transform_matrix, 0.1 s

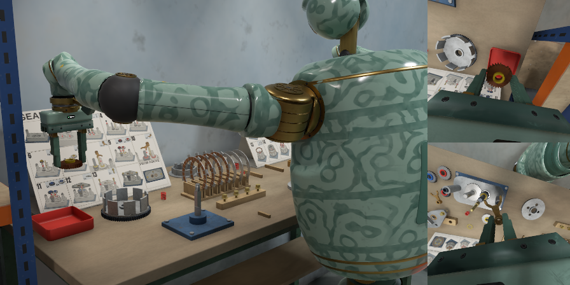R 348 -367 204, -1 0 -100, -47 88 0, 17. L 539 495 178, -1 0 -100, 2 100 0, 52. Base. Camera -513 972 466, 73 -65 -22, -67 -75 0
right matrix: -0.884 -0.467 -0.009 0.348 -0.467 0.884 0.000 -0.367 0.008 0.004 -1.000 0.204; gripper: 0.017
left matrix: -1.000 0.021 -0.007 0.539 0.021 1.000 0.000 0.495 0.007 0.000 -1.000 0.178; gripper: 0.052
base: 0.000 0.000 0.000

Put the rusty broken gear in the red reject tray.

right matrix: -0.884 -0.467 -0.010 0.348 -0.467 0.884 0.000 -0.367 0.009 0.004 -1.000 0.204; gripper: 0.000
left matrix: -1.000 0.014 -0.004 0.547 0.014 1.000 0.002 0.506 0.004 0.002 -1.000 0.129; gripper: 0.042
